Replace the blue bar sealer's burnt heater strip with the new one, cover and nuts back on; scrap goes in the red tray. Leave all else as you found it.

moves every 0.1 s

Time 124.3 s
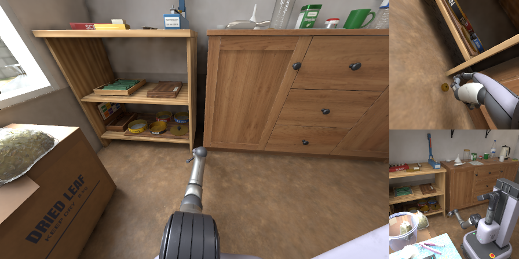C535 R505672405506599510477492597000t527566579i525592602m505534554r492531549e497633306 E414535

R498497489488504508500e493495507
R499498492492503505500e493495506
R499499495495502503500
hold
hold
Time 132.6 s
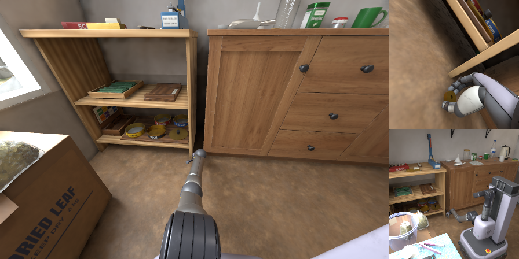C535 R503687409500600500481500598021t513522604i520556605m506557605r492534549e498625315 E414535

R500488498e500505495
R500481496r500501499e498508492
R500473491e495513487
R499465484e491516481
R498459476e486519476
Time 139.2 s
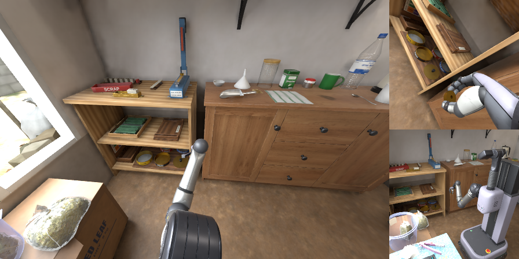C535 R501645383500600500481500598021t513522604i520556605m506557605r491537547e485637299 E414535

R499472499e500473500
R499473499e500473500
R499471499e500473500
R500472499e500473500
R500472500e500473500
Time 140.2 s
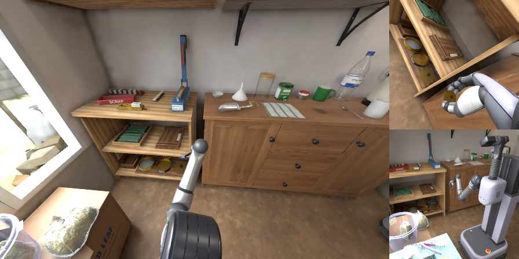C535 R501645383500600500481500598021t513522604i520556605m506557605r491537547e485637299 E414535

R500470499e500472501
R500471499e500473500
R500472499e500473500
R499473500e500473500
R499473500e500473500
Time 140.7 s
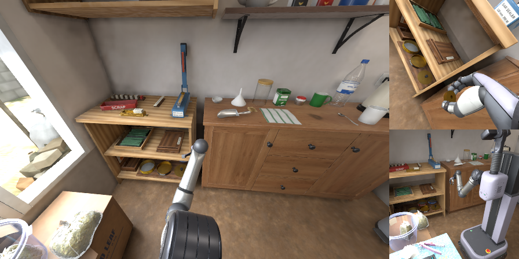C535 R501645383500600500481500598021t513522604i520556605m506557605r491537547e485637299 E414535

R499472499e500473500
R500471499e500473500
R500472499e500473500
R500475499e501473499
R500480500e501475498
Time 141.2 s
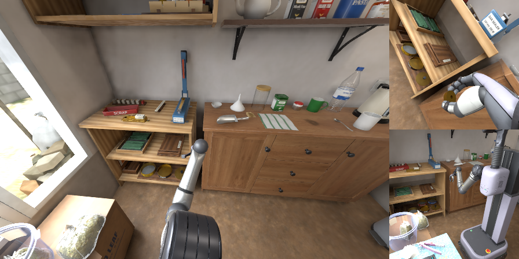C535 R501646383500600500481500598021t513522604i520556605m506557605r491537547e485637299 E414535

R500485499e501482498
hold
hold
hold
hold
E505501
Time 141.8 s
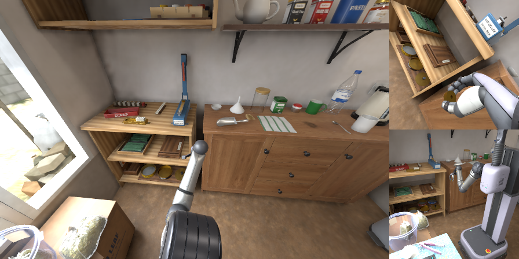C535 R501647383500600500481500598021t513522604i520556605m506557605r491537547e485636298 E414535

E523503
E551507
E584511
E614515
E638518
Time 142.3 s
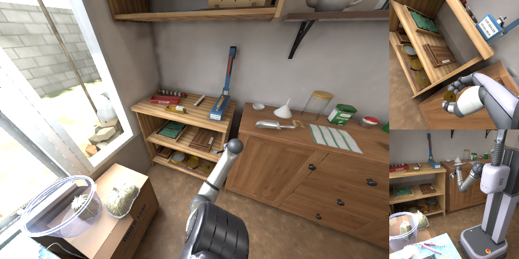C538 R557646373500600500518500598021t513522604i520556605m506557605r491537547e512635300 E435538

E653520
E658521
E652520
E636518
E611514
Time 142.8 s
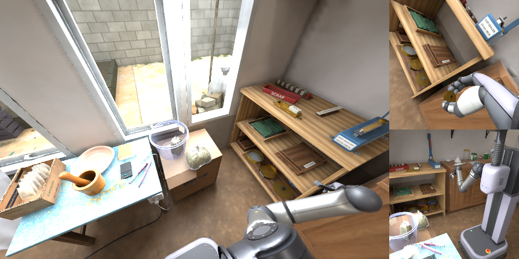C544 R645643290500600500583500556021t513522604i520556605m506557605r491537547e561633271 E481544

E579510
E545506
hold
hold
hold
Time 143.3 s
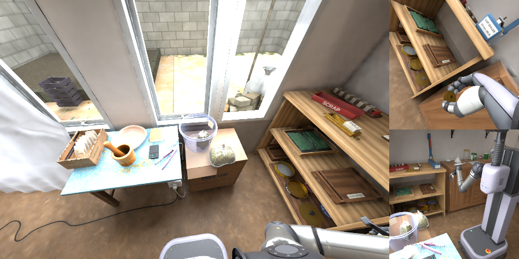C546 R655642258500600500593500538021t513522604i520556605m506557605r491537547e569632257 E493546

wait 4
R500499501500501500500
R501501502500502499500e498498507
R501503502499505498500e495496515
R501507503499507498500e492494523
R500509504498510497500e488492531
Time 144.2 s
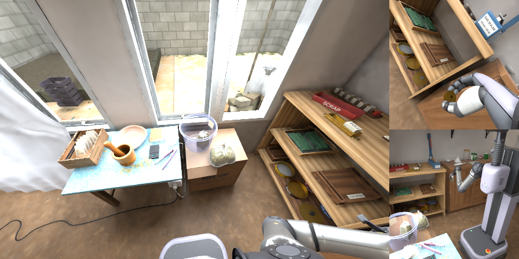C546 R656644259501600499595499532021t513522604i520556605m506557605r491537547e568631261 E493546

R498512504498512497500e485489537
R495514504498513496500e481485543
R490517504498514496500e478479548
R486518506497515496500e475473551
R481520507496515496500e473465553
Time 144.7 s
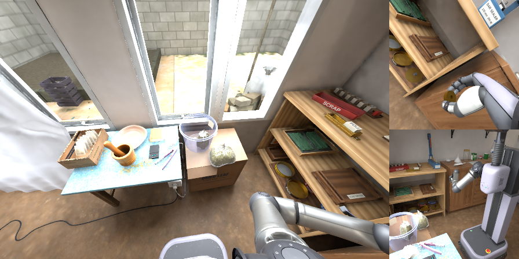C546 R653651260506600496599494514021t513522604i520556605m506557605r491537547e560625278 E493546

R477520509496514497500e473458552
R472520510496513497500e473452549
R467518513496513497500e474446545
R463517516496512497500e473443540
R458514519496510497500e473440534
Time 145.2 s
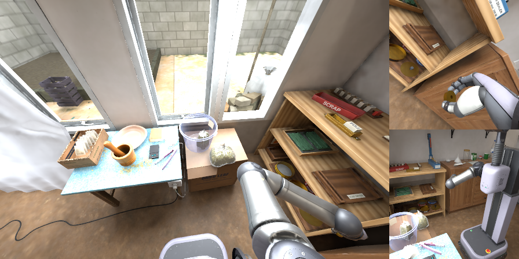C546 R642659265510599490599490496021t513522604i520556605m506557605r491537547e549606298 E493546

R453511522495509496500e471440527
R447506525495507496500e466441521
R443500527495505496500e460444515
R443493527495503497500
R449488524495502498500t499510498i500496499m499495499
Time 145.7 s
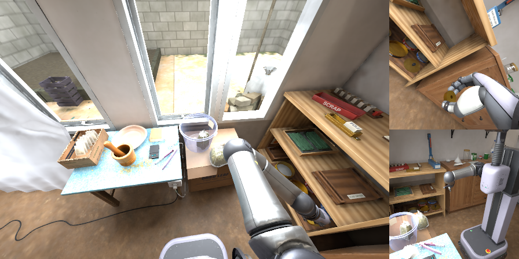C546 R620660275514597482598484489021t513522604i520556605m506557605r491537547e535583306 E493546

R460486519496500498500
R472487514
R483491508498499499500
R491494504
hold
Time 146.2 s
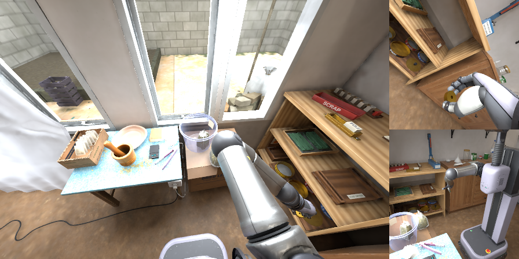C546 R611657280516596479598482490021t512523604i520555605m505557606r491537547e524573306 E493546

hold
hold
hold
Rt502509498m500494498
R499500500501501500500
R496502500501504502500
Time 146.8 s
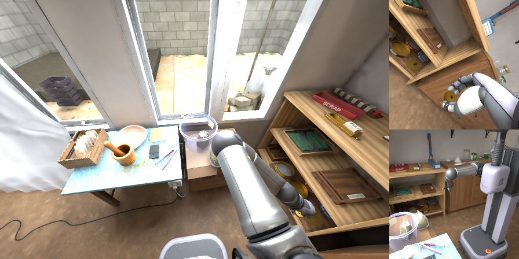C546 R611657280516597479598482489021t513523604i520555605m505557605r491537547e524573306 E493546

R491505501503509504500
R483509504505515508500t500508498m500495498
R471513510507522512500t500506498i499498499m500496498
R457515520510528515500
R443512533514531517500t500507498i499497499m500496499e551442488
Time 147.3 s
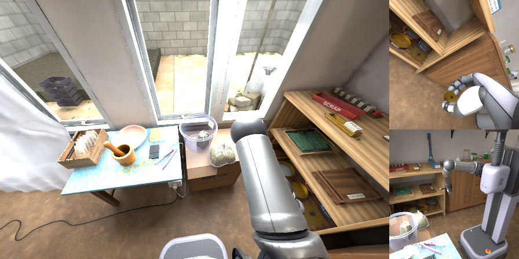C546 R600662284498599486593497463022t513522604i520556605m505557605r491537547e536559306 E493546

R436504544515529517500t500509498e546446483
R439495547515524514500t500510498i500496499m500495499e536454481
R453491539511517510500e524467484
R471492524507510506500t500510498i499495499m500494498e513481490
R486495511t500509498e507491495
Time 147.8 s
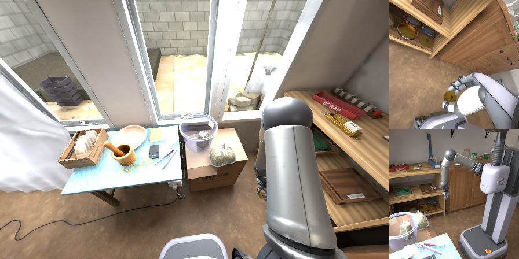C546 R580661300481598506578519440021t513523604i520555605m505557605r491537547e549543300 E493546

Rt500507498i499496499e503497498
Rm500495498
Ri500497499
Ri500497500
hold
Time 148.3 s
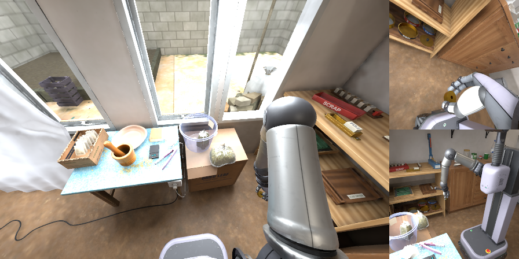C546 R580660300480598506577520440021t513522604i520555605m505557605r491537547e550542300 E493546

R497498500500499499500
R492497502500498498500
R484494504501496497500e482495500
R476491507501494495500e474493499
R467486510502492494500e463489496
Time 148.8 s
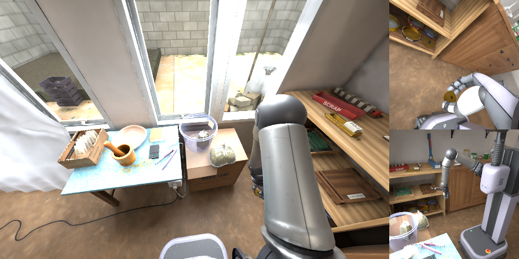C546 R575659302483598506581517444021t513522604i521555605m505557605r491537547e544541300 E493546

R457480513502488491500e452485491
R445469518504482488500e444476482
R436455523506475484500e445466470
R433441528509470482500e451458458
R436429530512467481500t500509498i499496498e457455447
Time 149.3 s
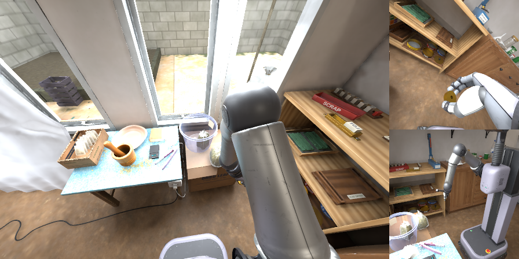C546 R552643311500599511596503471021t513522604i521555605m505557605r491537547e524530292 E493546

R442420531514466481500t500510498m501494499e469454440
R447413530515467482500t501511497m501494498e491454440
R454411527515470485500i499496499e522457450
R462419522513476488500e547466467
R472434516511482492500e560479486
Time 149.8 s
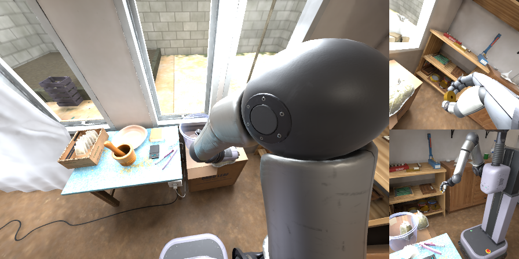C546 R533609323513594533598482512021t513523604i520555605m506557605r491537547e523512271 E493546

R476440513510485494500e561488493
R474432511511485495500e555490488
R471423508512485495500e546490481
R472424503511487495500e535491478
R477437498509490496500e525494481
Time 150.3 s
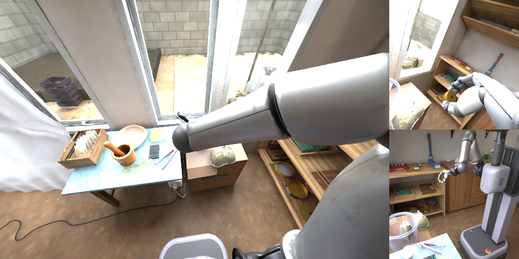C546 R522581327512586549592472527021t513522604i520555605m506557605r491537547e543507264 E493546

R484456497506493497500e516497487
R491475498
hold
hold
hold
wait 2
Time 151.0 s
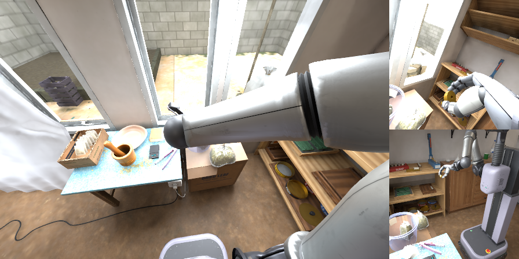C546 R519572326511584553590469530021t513522604i520555605m506557605r491537547e548506261 E493546

hold
R499501499
hold
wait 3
B501499498
B505498492
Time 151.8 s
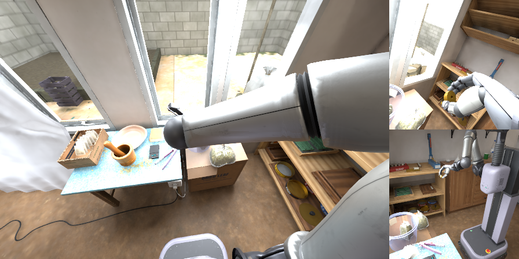C546 R519573326511584553590469531021t513522604i520555605m506557605r491537547e547506261 E493546

Rt501510498m499493497 B510495484
B516492475
B520489467
B525487459
B529485451
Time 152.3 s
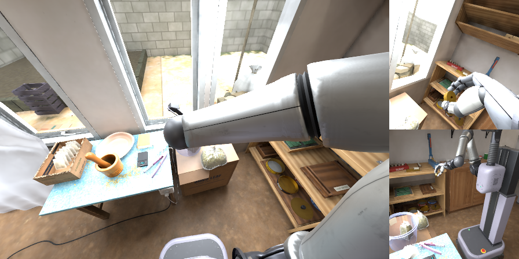C546 R519573326511584553590469530021t513522604i520555605m505556605r491537547e547506261 E493546

B533482445
B536480439
B540478433
B543476428
B545474424
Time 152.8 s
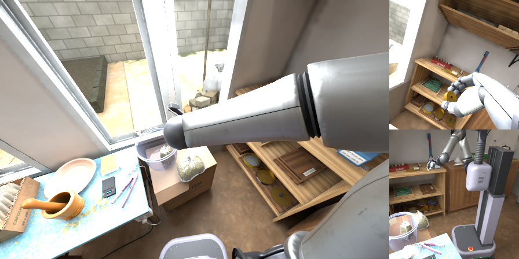C546 R519573326511584553590469530021t513522604i520555605m505556605r491537547e548506261 E493546

B546473421
B548473418
B549472417
B550471416
B550471416
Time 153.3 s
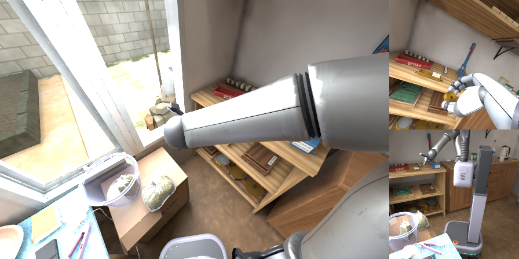C546 R519573326511584553590469531021t513522604i520555605m505556605r491537547e548506261 E493546

B549471416
B548472418
B547473421
B545475424
B542476428
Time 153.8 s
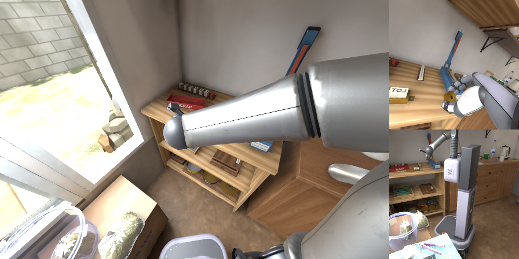C546 R519573326511584553590469531021t513522604i520555605m505556605r491537547e547506260 E493546

B539478433
B536480439
B533482445
B529484451
B525487458
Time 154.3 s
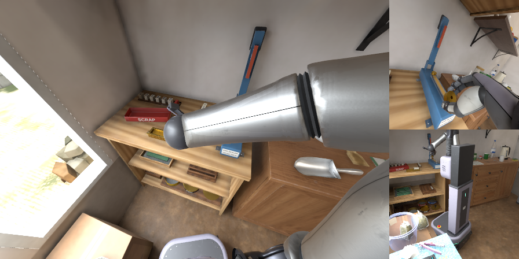C546 R519573326511584553590469531021t513522604i520555605m505556605r491537547e547506260 E493546

B520490466
Rt500511497 B516492475
B511495483
B505497491
hold
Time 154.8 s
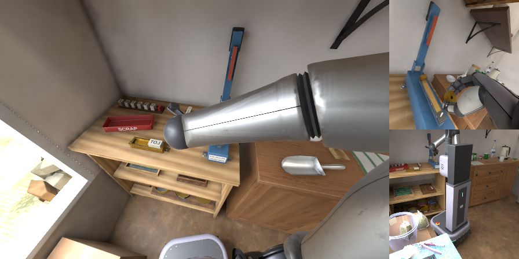C546 R519573326511584553590469531021t513522604i520555605m505556605r491537547e547506260 E493546

hold
hold
hold
hold
hold
